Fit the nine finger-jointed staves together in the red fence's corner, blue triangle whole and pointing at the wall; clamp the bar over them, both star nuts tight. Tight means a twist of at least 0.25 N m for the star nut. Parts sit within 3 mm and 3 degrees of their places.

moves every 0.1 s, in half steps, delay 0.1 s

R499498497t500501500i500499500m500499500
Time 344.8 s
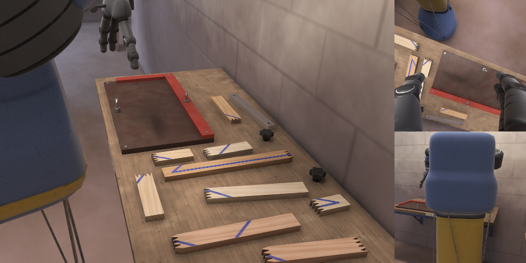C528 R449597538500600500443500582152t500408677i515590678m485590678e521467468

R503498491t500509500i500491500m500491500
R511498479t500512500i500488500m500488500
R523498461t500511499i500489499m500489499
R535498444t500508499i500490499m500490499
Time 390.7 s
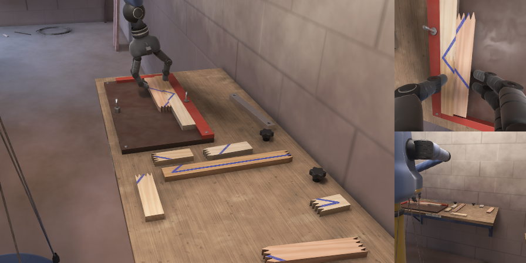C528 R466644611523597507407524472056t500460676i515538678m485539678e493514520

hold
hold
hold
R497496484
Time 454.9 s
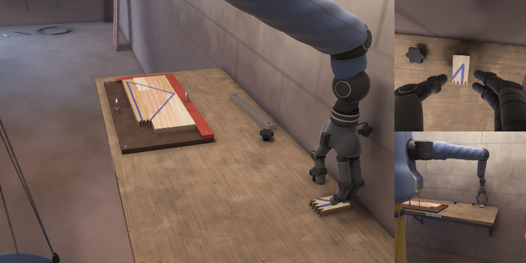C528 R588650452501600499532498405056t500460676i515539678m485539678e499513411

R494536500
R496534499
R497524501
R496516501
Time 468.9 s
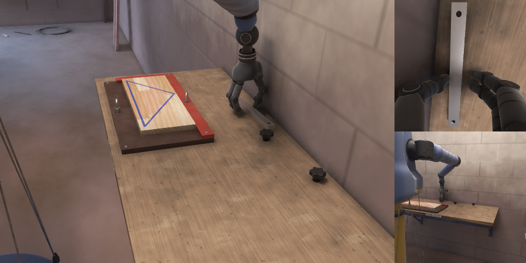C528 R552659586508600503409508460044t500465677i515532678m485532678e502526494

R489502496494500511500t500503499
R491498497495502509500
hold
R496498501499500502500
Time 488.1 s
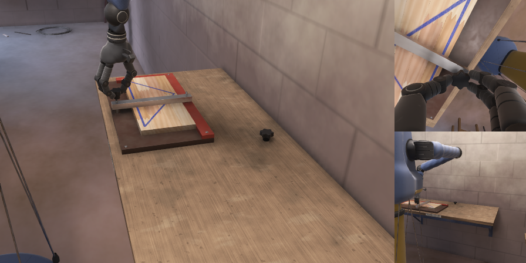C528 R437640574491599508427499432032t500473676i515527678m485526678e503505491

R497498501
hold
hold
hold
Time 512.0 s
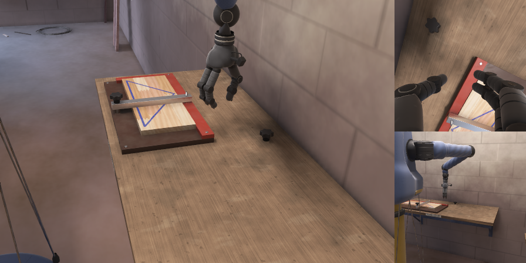C528 R528635548498600500420498440056t500460676i515539678m485538677e506502453

R625500468501534496500e502520507
R609512469499530497500e503528518
R589532475499524497500e503542528
R560542484499518497500e503544530
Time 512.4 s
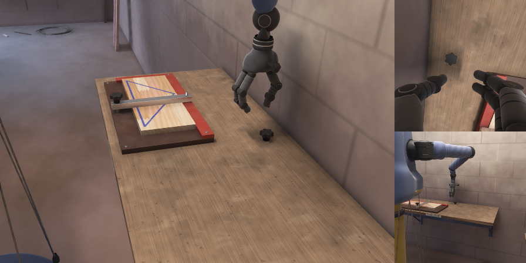C528 R555636541498600500408498461056t500460676i515539678m485538677e507506454

R527540494e503536522
R506528500e504526514
R497510501e501514509
hold
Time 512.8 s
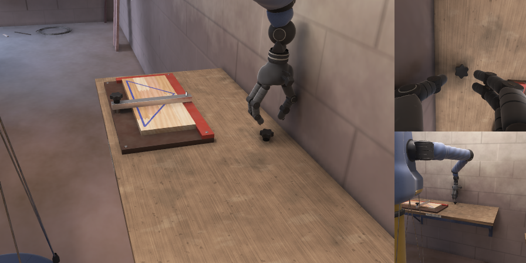C528 R564645538498600500405498469056t500460676i515539678m485538677e507512458

R495498503501500498500
R497498501
R496502501
R494508498500502500500
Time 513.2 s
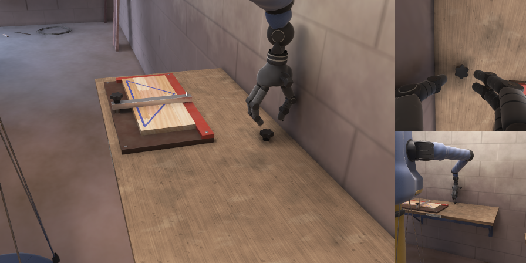C528 R564645539499600500405499469056t500460676i515539678m485538677e507512457

R492518497
R492528497
R494532498
R496534499
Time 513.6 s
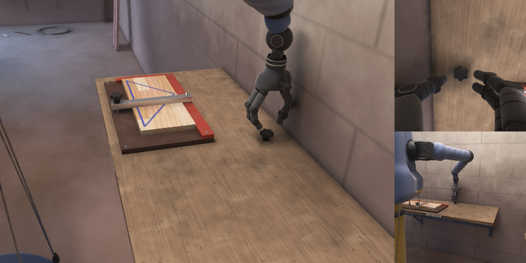C528 R563650538499600500405499470056t500460676i515539678m485538677e507515457

R497530501
R497524501
R497512501
R496504501
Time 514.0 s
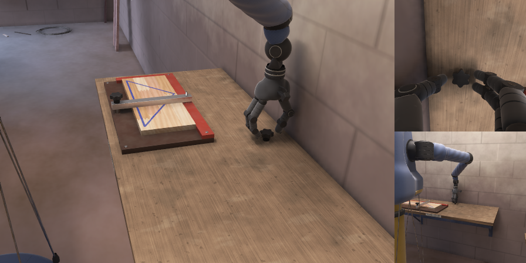C528 R563657538499600500405499470056t500460676i515539678m485538677e507519459

hold
hold
hold
Rt500504500i500496500m500497500
Rt500511500i500488500m500489500
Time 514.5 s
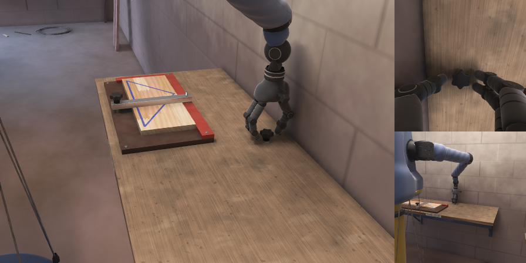C528 R563658538499600500405499470056t500460676i515539678m485538677e507520459

Rt500511500
Rt500511500i500489500m500489500
Rt500503500i500498500m500498500
Rt500513496i500490497m500491498
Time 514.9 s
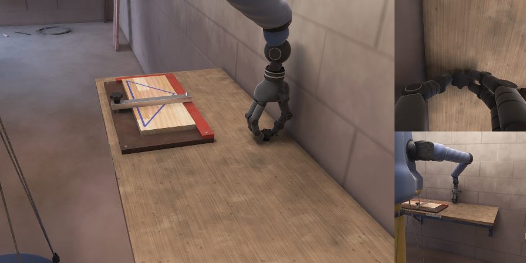C528 R563658538499600500405499470035t500470677i515528678m485528678e507520459

Rt500524490i500481493m500483494
Rt500529487i500477491m500479492
R497494501t500524491i500479493m500482494
R497482501t500520493i500482494m500486496
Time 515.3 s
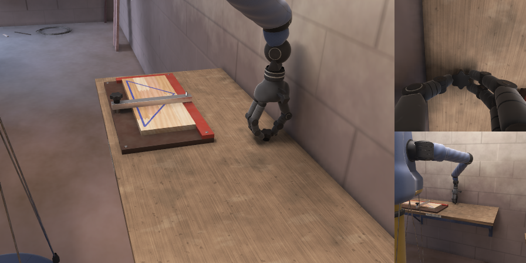C528 R563658538499600500405499470031t500473675i515528678m485525676e507520459

R497466501i500481494
R495442503
R489422507500502500500
R469412523500506500500t500521492i500480494m500486496e500452500
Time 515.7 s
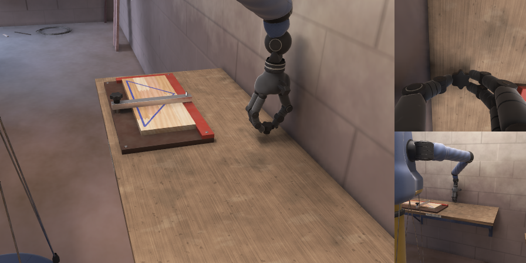C528 R563649538499600501405499470031t500473675i515528678m485525677e507516457

R446416541500508500500t500524491i500478493m500484495
R425440561497510501500t500527489i500476492m500482494
R411476571497512501500i500475491
R405488582499514502500
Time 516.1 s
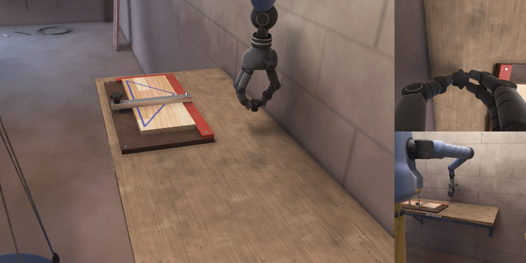C528 R550635548499600500403499476030t500473675i515528678m485524677e507507456

R404496578499516502500t500526490m500484495e499510548
R402498579499516502500e498508550
R403496577500514500500t500524490i500476492m500485495
R402492579500514500500
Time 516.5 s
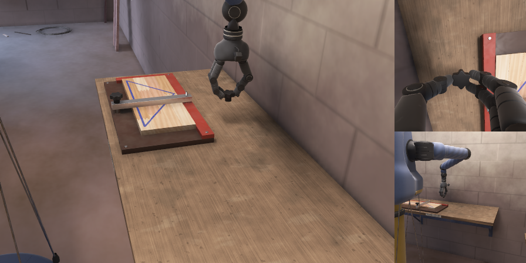C528 R530634565499600500401499488029t500474675i515528678m485523677e507508465

R402498579499514502500t500523491i500477492m500487495
R402500579499514502500
R407498576502514501500e490496568
R419500566502512501500t500522491m500489496e488478568
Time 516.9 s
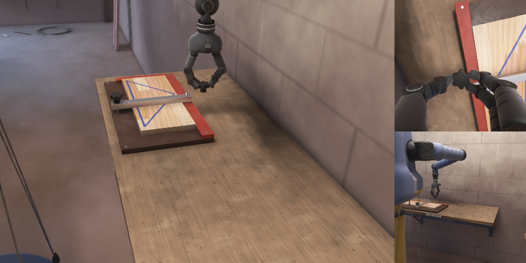C528 R509634582499600500400499498029t500474675i515528678m485522676e505511478

R432504553500510500500e489490559
R454512535
R473518518499504502500t500520493i500479493m500489497
R489510507t500522492i500478492m500487496
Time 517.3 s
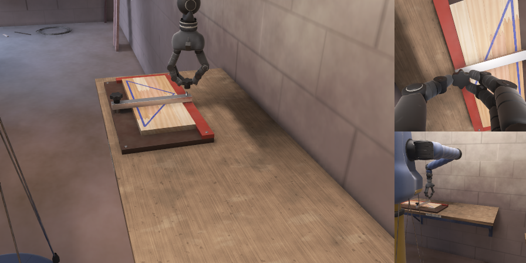C528 R497636591499600500400499505030t500474675i515528678m485524676e503509491

Rt500517494i500482494m500491497
Rt500515495i500483495m500491498
hold
Rt500516495
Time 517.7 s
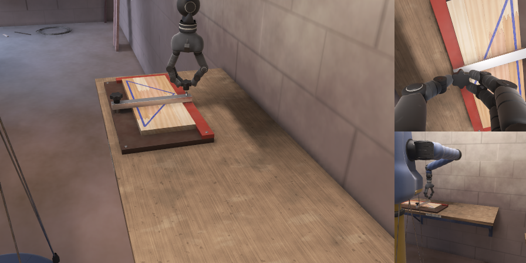C528 R496638592498600500400498505030t500473676i515528678m485524677e503510492

R499502502
R502506501
R502508501
R499508502
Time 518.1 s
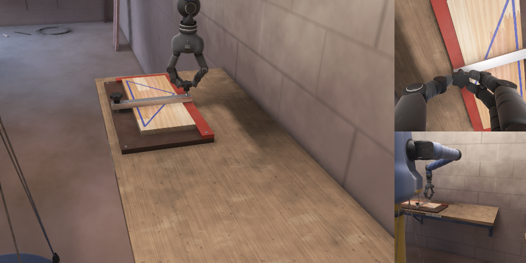C528 R497639592498600500400498505030t500473676i515528678m485524677e503511492

R497508501t500515495i500484495m500492497
R496506501
R496506501
R497510501t500517494i500482494m500490497
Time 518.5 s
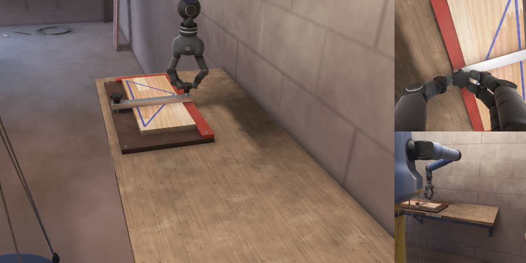C528 R497640592498600500400498505030t500473676i515528678m485524677e503512492

R498496499t500522492i500479493m500487496
hold
R497498501
hold
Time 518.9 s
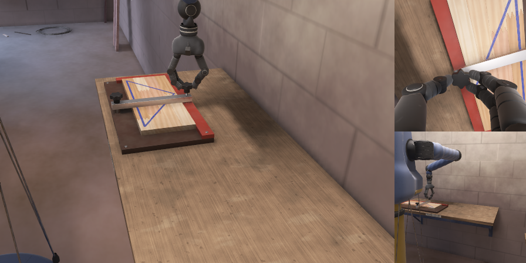C528 R497640592498600500400498505030t500473676i515528678m485524677e503512492

hold
hold
R498500499t500517494i500483495m500491498
R498502499t500516495m500492498
R497502501t500517494m500491498
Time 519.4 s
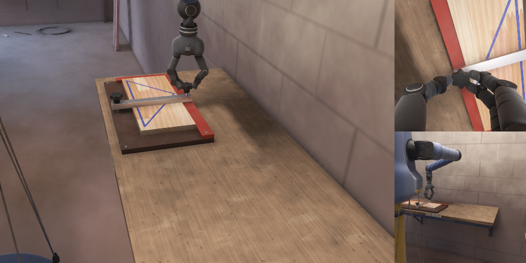C528 R497640592498600501400498505030t500473676i515528678m485524677e503512492

R496502501t500520493i500480494m500489497
Rt500522492i500478493m500487496
Rt500523491i500477492m500486496
R494502498i500478492
hold
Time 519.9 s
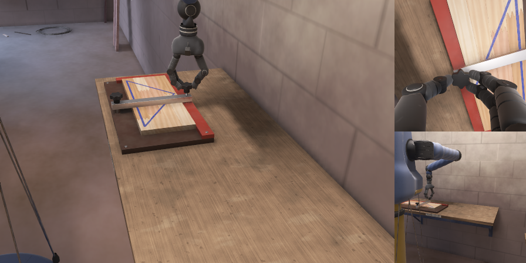C528 R497640592498600501400498505030t500473676i515528678m485524677e503512492

R497502497
R499502497
R500502500
hold
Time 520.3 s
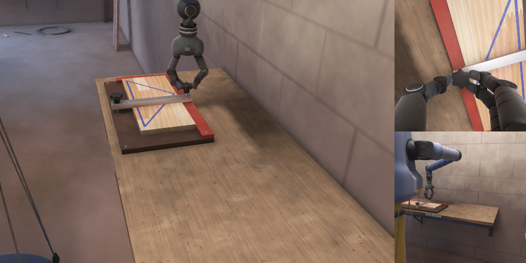C528 R497640592498600501400498505030t500473676i515528678m485524677e503512491

R499502502
R499502504
hold
R495502503
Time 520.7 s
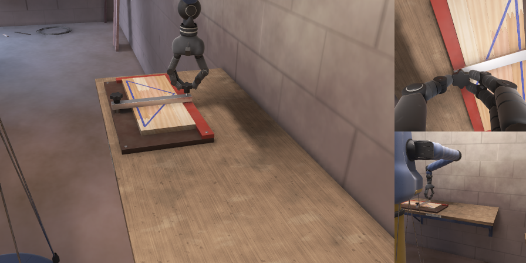C528 R497640592498600501400498505030t500473676i515528678m485524677e503512492

R493502502
R494502500
R494502498
R495502496
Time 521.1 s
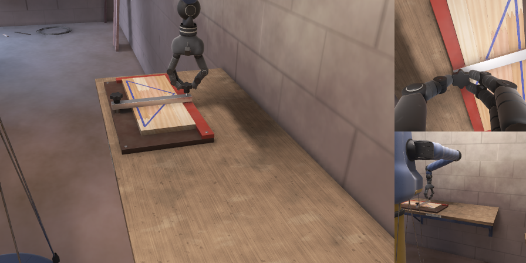C528 R497640592498600500400498505030t500473676i515527678m485524677e503512492

R497502495
R499502496
R501502498
R501502503
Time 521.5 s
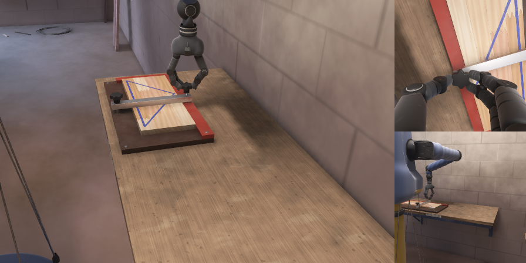C528 R497640592498600501400498505030t500473676i515527678m485524677e503512491

R501502504
R498502506
R495502503
R494502500
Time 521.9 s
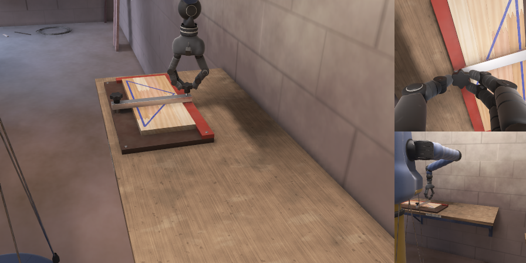C528 R497640592498600500400498505030t500473676i515527678m485524677e503512492

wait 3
R496504501
R496508501
R496512501
R497498501
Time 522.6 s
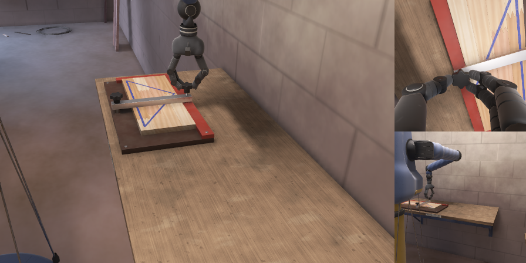C528 R497640592499600501400499505030t500473676i515527677m485524677e503512492

hold
hold
R496498499
hold
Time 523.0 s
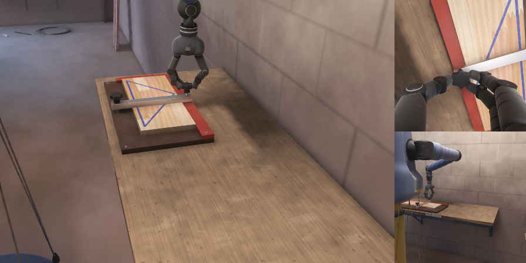C528 R497640592498600500400498505030t500473676i515527677m485524677e503512492

hold
R496492501
R496486501t500521492i500479493m500488496
R497482501t500516495i500483495m500493498
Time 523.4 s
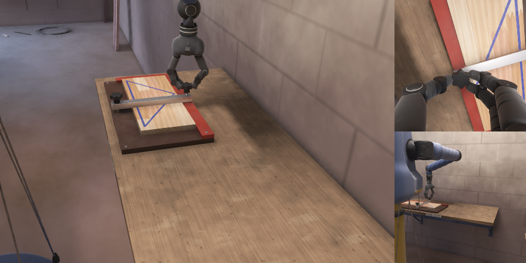C528 R497640592498600500400498505030t500473676i515527677m485524677e503512492

R497484501
R497488501
hold
hold
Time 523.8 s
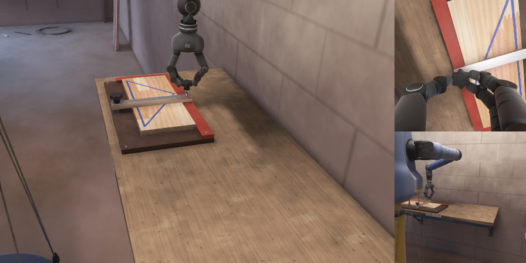C528 R497637592499600501400499505030t500473676i515528678m485524677e503511491

hold
R497500501
R497504501
R497508501
R497508501
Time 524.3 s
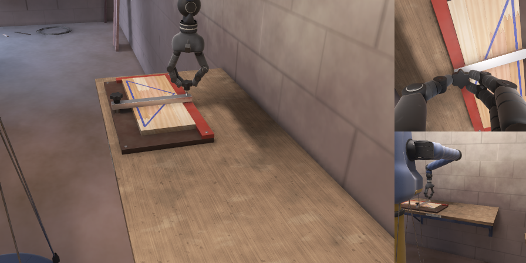C528 R497638592498600500400498505030t500473676i515528678m485524677e503511491

R496508501
R496508501
R498508499
R498508499
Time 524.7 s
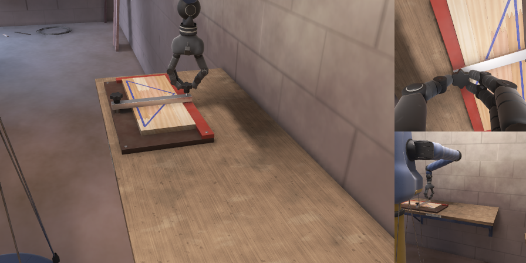C528 R497640592498600500400498505030t500473676i515528678m485524677e503513492

R497496501t500519493i500481493m500490497
R497496501i500481494
hold
hold
